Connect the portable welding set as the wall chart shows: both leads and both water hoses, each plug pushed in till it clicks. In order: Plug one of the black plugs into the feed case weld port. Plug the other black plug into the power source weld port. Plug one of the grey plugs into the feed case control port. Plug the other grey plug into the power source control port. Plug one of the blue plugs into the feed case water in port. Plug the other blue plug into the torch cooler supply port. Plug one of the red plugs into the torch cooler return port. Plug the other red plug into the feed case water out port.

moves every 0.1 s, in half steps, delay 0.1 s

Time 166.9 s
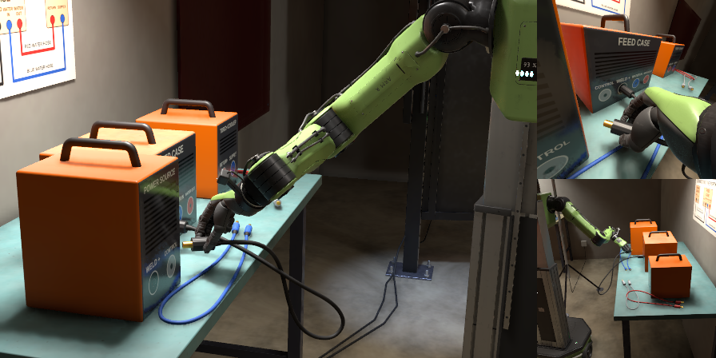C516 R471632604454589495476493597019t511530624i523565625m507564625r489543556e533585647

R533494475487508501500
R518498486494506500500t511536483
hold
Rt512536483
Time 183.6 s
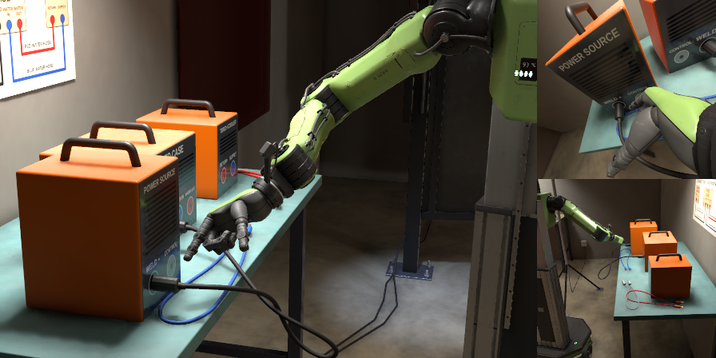C516 R477622568476550417416533544072t515488623i515606624m506543574r490540566e533573665

R501498506 B485501435
B484501430
R500500500500502500500 B483501429
B483501430
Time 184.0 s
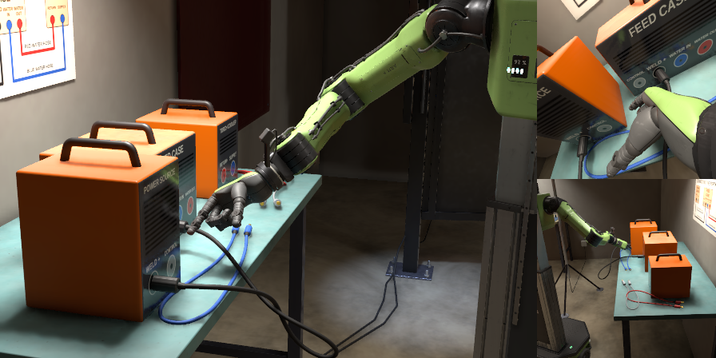C516 R475621603462550422425533558072t515488623i515606624m506543574r490540566e547573688

R502498499500500500500 B484501436
R502498499 B487501447
B491500460
B494500475
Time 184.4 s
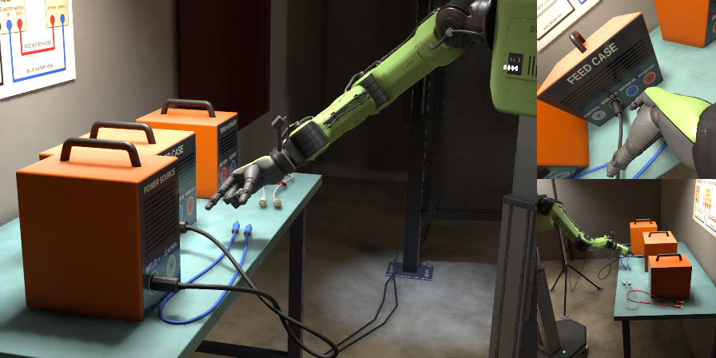C516 R480621639448550431438533571072t515488623i515606624m506543574r490540566e566573708

R497502494
R498502493
hold
hold
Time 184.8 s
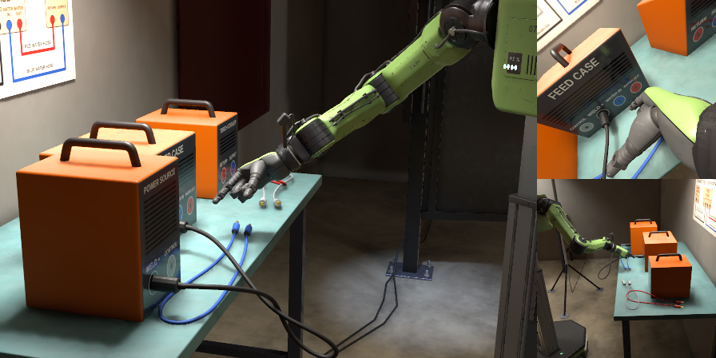C516 R481621646445550433441533574072t515488623i515606624m506543574r490540566e571573711

hold
hold
R498506509503486503500t500505502i500494502
R497512519507472504500t500512502i500488502
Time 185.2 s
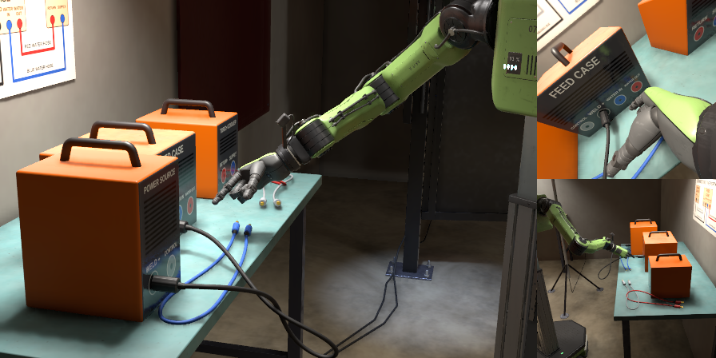C516 R481621646445550433441533574072t515488623i515606624m506543574r490540566e571574711

R497518530510460504500t500511501i500488501
R499520537510452501500t500510498i500489496
R501518541511448499500t500509494i500490490
R504514544510448498500t500510488i500494492
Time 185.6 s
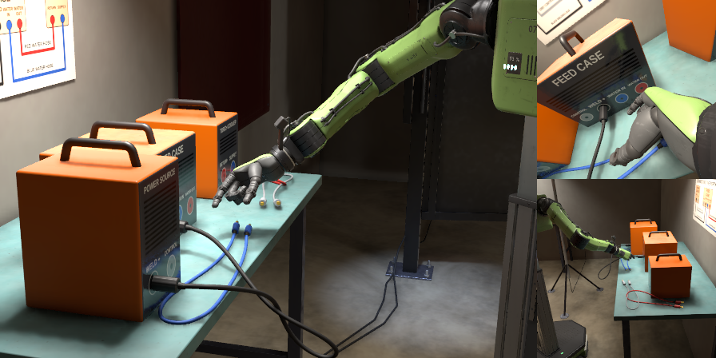C516 R481625651463554424423528557051t515501624i515590625m506543574r490540566e567561717

R505508551508448497500t500504494i500496492
R512504559507450495500t500503494
R521504573504454490500t500505498i500495498
R533502586499462483500t499502498i499500500
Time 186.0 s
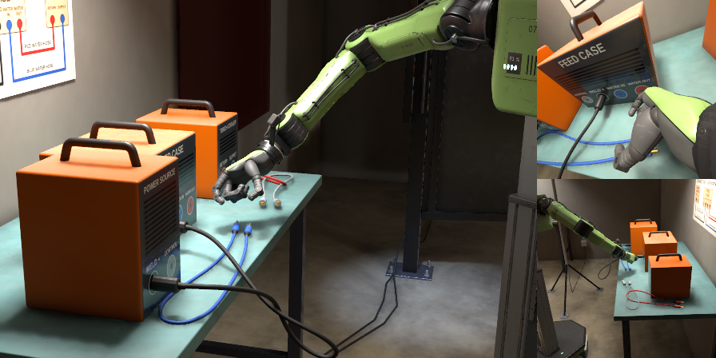C516 R484627661494559420407527527038t516510615i515582614m506543574r490540566e561548719

R542502594495474479500t500500499i500501500
R550504597492484476500t500498499
R556506599493492475500i500501500
R559504599495496476500
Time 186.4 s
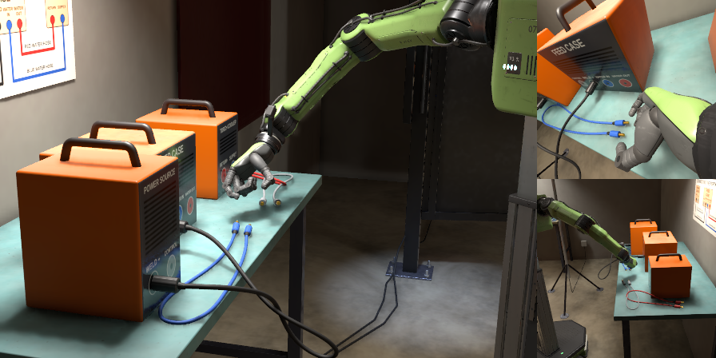C516 R493628681518556419408540507036t515512613i515582613m506543574r490540566e559542719

R557506598501496484500
R557512598508494494500
R553518596517488508500
R547522594525482517500
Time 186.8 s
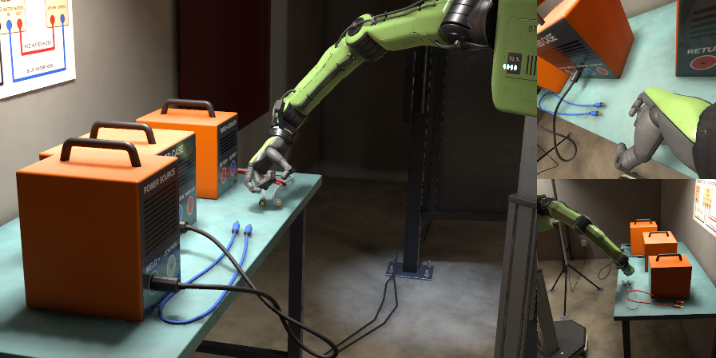C516 R506630705527555421413549504036t515511612i515582613m506543574r490540566e563543722

R535520572525482517500
R522516547519486515500
R510510522512492508500
R502504507
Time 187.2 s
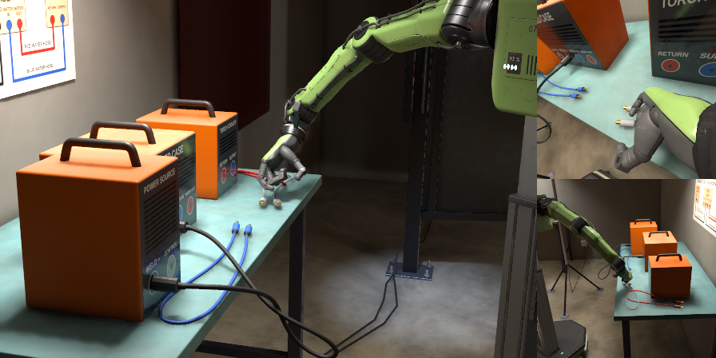C516 R513635718528569433408539501036t515511612i515582613m506543574r490540566e566544723

R500500500
hold
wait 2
R497504506503496508500
R495510512508492515500
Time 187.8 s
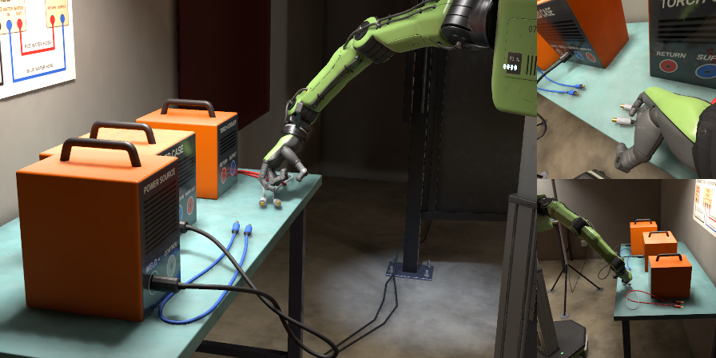C516 R513635719528571435408538501036t515511612i515582613m506543574r490540566e566544723

R495516514510490522500
R496524513511490526500
R498532509510492528500
R500538503507496528500
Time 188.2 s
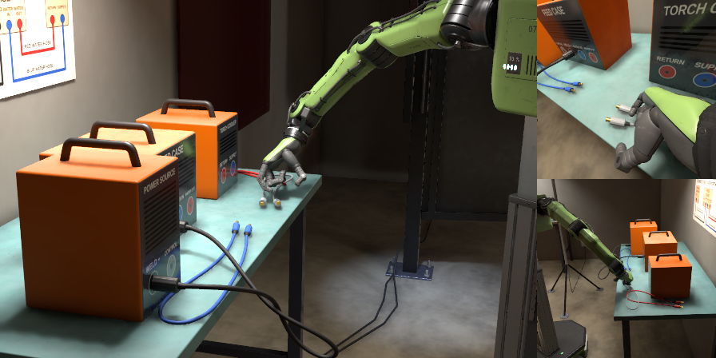C516 R512639722521578442403524497036t515511612i515582613m506543574r490540566e569548723

R501534499504500522500
R501526496502500515500
hold
R500504497
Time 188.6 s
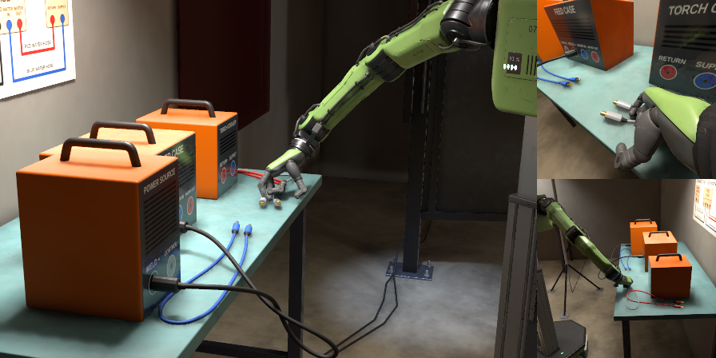C516 R512646723509583445400508496036t515511612i515582614m506543574r490540566e574556723

hold
hold
hold
R500500500
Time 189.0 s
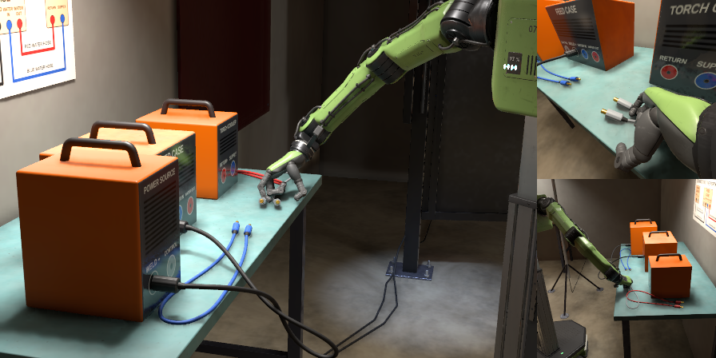C516 R512646722508583445400507496036t515511612i515582613m506543574r490540566e574556722

hold
R494500500500502503500
R487502502500504506500
R480502501502506507500
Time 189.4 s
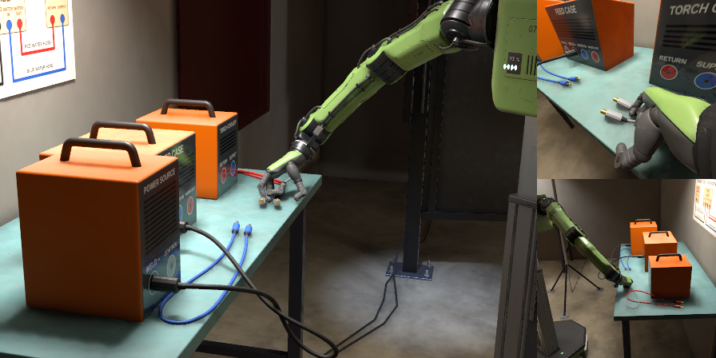C516 R511646722507583445400506496036t515511612i515582613m506543574r490540566e574557722

R476502500503506506500
R475500501504506504500
R475500501506506503500
R479500500506504503500
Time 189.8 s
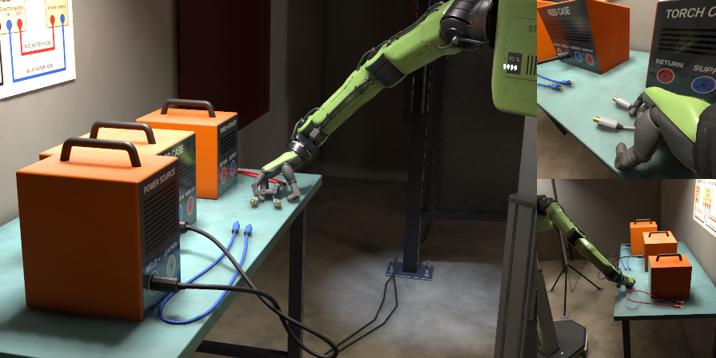C516 R506647723502585447400502501036t515511612i515582613m506543574r490540566e574558721

R484500499504504501500
hold
hold
hold
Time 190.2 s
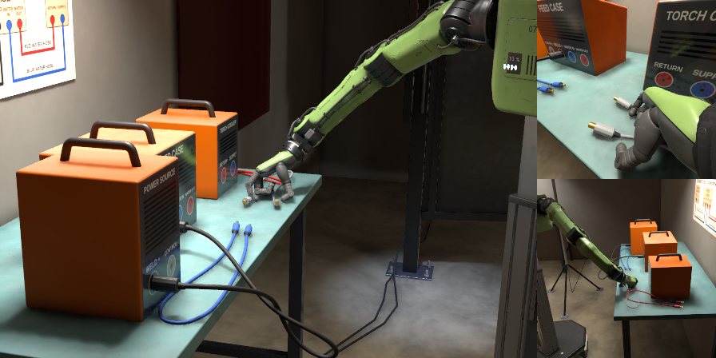C516 R503647723499586449400501504036t515511612i515582613m506543574r490540566e573558721

hold
R501494501499498499500t500504495i501497494
R504488501497496497500t502512494i502489494
R507484501496494496500t502512495i502489496
